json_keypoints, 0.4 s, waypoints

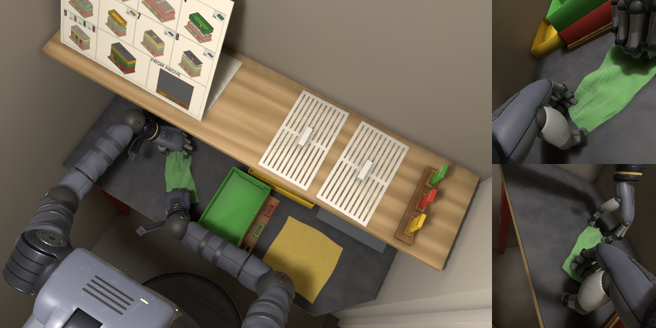R 367 176 736, 0 0 -100, 73 68 0, 42, tips 15 18 124, 21 76 125, 4 74 125, -13 76 122, -27 78 109. L 526 282 735, 0 -1 -100, -41 91 -1, 46, tips 16 -19 124, 21 -79 125, 4 -83 125, -12 -76 122, -27 -78 109. Base. Camera 160 -166 2115, 31 16 -94, 51 -86 3
{"right": {"points": [367.2, 176.4, 855.5, 344.1, 155.3, 735.6, 389.7, 197.5, 735.5], "thumb": [14.8, 18.0, 124.2], "index": [20.9, 76.0, 125.1], "middle": [4.0, 74.2, 124.9], "ring": [-12.6, 76.3, 121.8], "little": [-27.4, 78.1, 109.1]}, "left": {"points": [525.5, 282.5, 855.3, 512.4, 312.1, 735.1, 539.5, 251.4, 735.6], "thumb": [15.7, -19.1, 124.2], "index": [20.9, -78.5, 125.4], "middle": [3.6, -82.7, 124.9], "ring": [-12.5, -76.0, 121.6], "little": [-27.5, -77.9, 109.3]}, "base": [0.0, 0.0, 0.000]}

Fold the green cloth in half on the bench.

{"right": {"points": [367.8, 176.5, 857.4, 341.5, 152.0, 737.9, 391.2, 198.7, 736.9], "thumb": [14.8, 14.0, 124.2], "index": [20.9, 77.9, 125.1], "middle": [4.0, 78.8, 124.9], "ring": [-12.6, 80.3, 121.8], "little": [-27.4, 82.1, 109.1]}, "left": {"points": [526.0, 282.3, 858.2, 512.1, 312.0, 738.3, 538.8, 253.0, 738.1], "thumb": [15.2, -16.9, 124.2], "index": [20.9, -76.9, 125.4], "middle": [3.6, -77.7, 124.9], "ring": [-12.4, -74.0, 121.6], "little": [-27.5, -76.1, 109.3]}}
